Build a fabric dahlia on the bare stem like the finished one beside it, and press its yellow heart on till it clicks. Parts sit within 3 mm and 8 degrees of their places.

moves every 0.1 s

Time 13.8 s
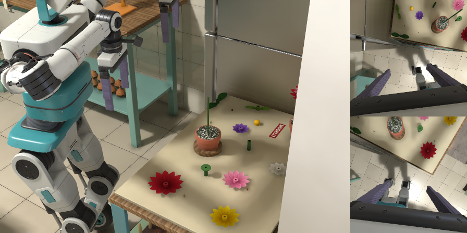C534 R448700575500600500473500404128e410645511 L492685662500600499473499404128e455630726

hold
L498500504
L496500510
L491500520
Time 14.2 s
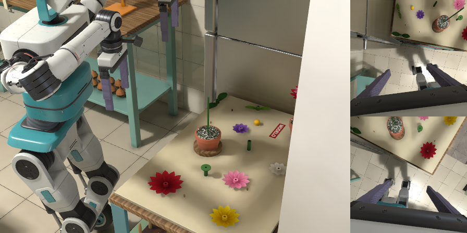C534 R448700575500600500473500404128e410646511 L491685665500600499473499404128e454631727

L487500530
L487500530
L490500523
L494500512
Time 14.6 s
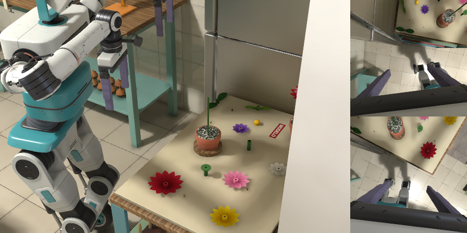C534 R448700575500600500473500404128e410646511 L486685676500600499473499404128e449636738

L498500505
L500500501
hold
hold
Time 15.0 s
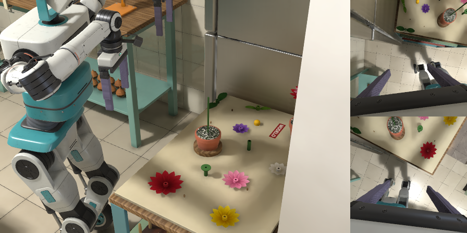C534 R448700575500600500473500404128e410646511 L486685676500600499473499404128e448637739

B504500505
B514500517
B528501533
B540502549
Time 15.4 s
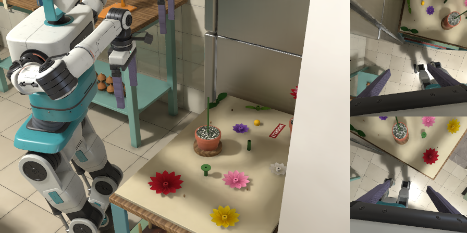C534 R460700578501600500479501402128e422645512 L490685682500600500480500402128e449637741

R503501501 L502502501 B549503560
B554503566
L500500501 B555503567
B552503564
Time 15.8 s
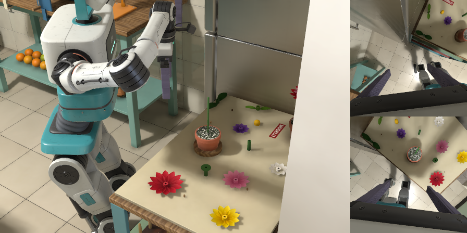C534 R492700592500600500499500400128e467645519 L502685700500600499499499400128e449637749

B546503556
B536502544
B523501529
B510500513
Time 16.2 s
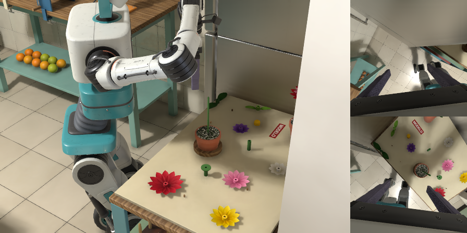C534 R511700603500600500511500401128e498645529 L507685712500600499511499401128e448637755

R498499498 L498499498
L499499498
hold
hold
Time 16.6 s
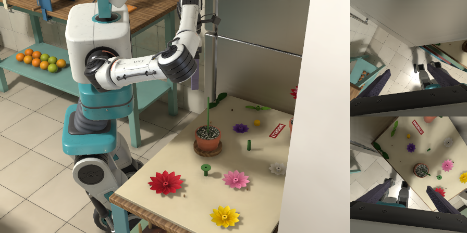C534 R510700603500600500511500401128e498646529 L507685711500600499511499401128e448637754

hold
hold
R503501506500502500460
R506503513500503501460
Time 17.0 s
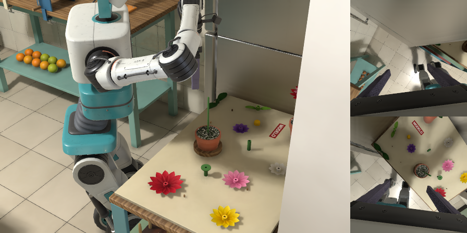C534 R511700604500600500509500400128e499645530 L507685711500600499511499401128e448637754

R511511523500504502460
R514518529500506502500
R513519526500511503460
R509516521500515505460
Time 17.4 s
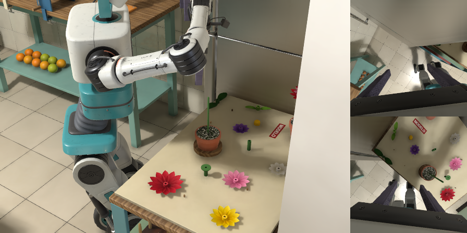C534 R516707615495600500496500400067e505647541 L507685711500600499511499401128e448637754

R508515521501517505460
R510517523501518505476
R512520526501518505500e509507520
R513522529502517505500e509508522
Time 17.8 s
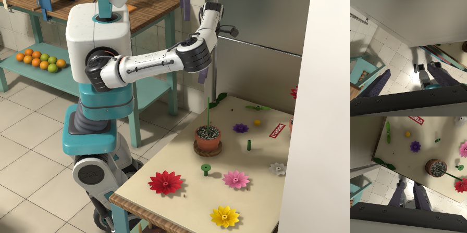C534 R521715626487599504470499405032e510650550 L507685711500600499511499401128e448637754

R514524532503517505500
R515526534503517505500
R514526532503517505500
R513523529503517504500
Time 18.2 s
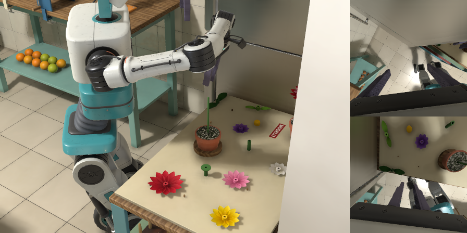C534 R527726640480597512446499416032e514657560 L507685711500600499511499401128e448637754

R512520526504518504500
R510519524504518504500
R510518523504517503500
R510519523504515503500
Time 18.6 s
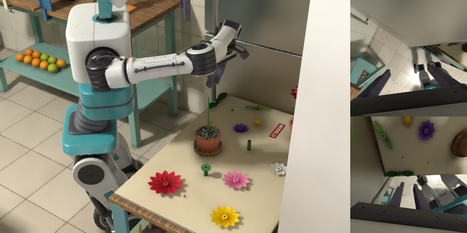C534 R532734650479595522426499432032e516663566 L507685711500600499511499401128e448637754

R513525526504510502500
R514531529502506501500
R511529522501504500500
R506524512501503499500
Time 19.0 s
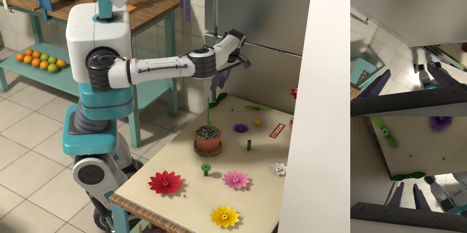C534 R537747660479594526420499440032e517672576 L507685711500600499511499401128e448637754

R502516504501502499500
R501508501
R500503500
R500501500
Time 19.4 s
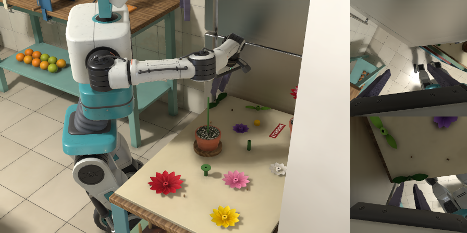C534 R537750661480594527420500441032e517674577 L507685711500600499511499401128e448637754

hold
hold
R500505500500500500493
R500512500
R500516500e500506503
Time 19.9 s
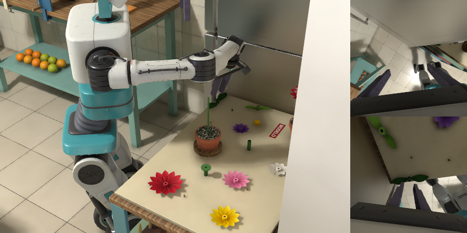C534 R537753661480594527420500441032e517676577 L507685711500600499511499401128e448637754

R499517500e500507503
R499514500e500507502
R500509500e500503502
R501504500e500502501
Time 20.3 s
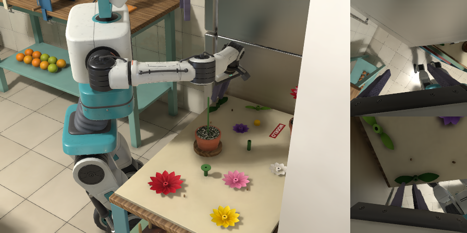C534 R537759661480594527420500441025e517678578 L507685711500600499511499401128e448637755

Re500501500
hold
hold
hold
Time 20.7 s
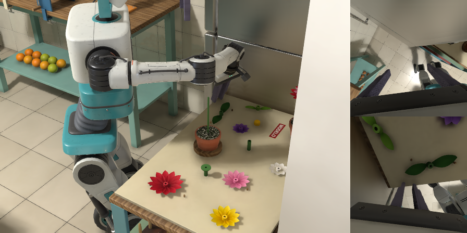C534 R537759661480594527420500441025e517678578 L507685711500600499511499401128e448637755

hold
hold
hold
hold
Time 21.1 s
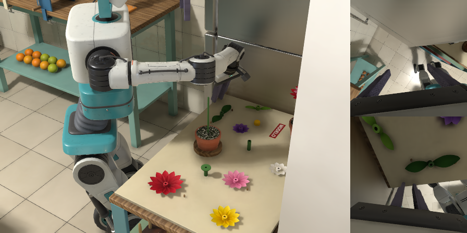C534 R537759661480594527420500441025e517678578 L507685711500600499511499401128e448637755

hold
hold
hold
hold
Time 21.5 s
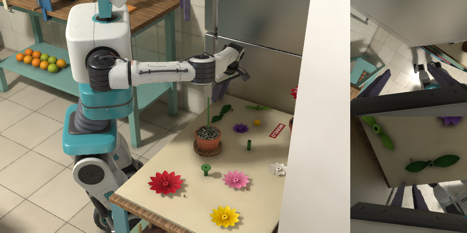C534 R537759661480594527420500441025e517678578 L507685711500600499511499401128e448637755

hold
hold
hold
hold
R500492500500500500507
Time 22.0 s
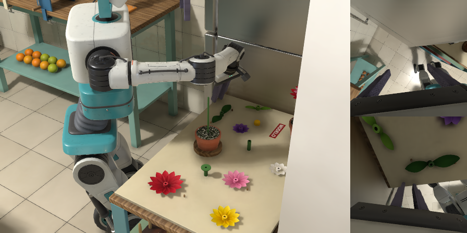C534 R537759661480594527420500441025e517678578 L507685711500600499511499401128e448637755

R500485499500501500500
R500481498500506500500
R501483495500511500500
R502488490500515500500
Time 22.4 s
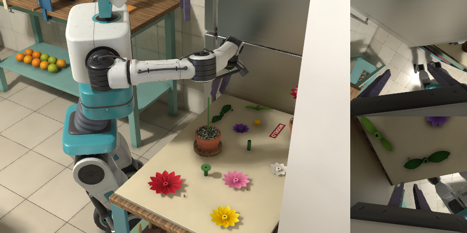C534 R537751659483594529413500450032e517673574 L507685711500600499511499401128e448637755

R502494485500517500500
R501497487500517501500
R501499491501518501500
R502500493500518500500
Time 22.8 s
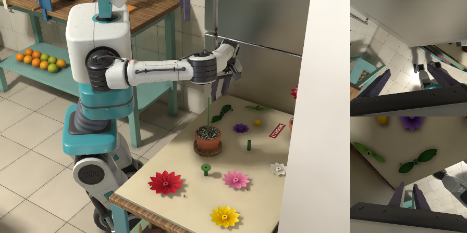C534 R538750654491594534403500475032e517670565 L507685711500600499511499401128e448637755

R502500492500518500500
R502500492500518500500
R502500492500518500500e497486491
R502501491500518500500
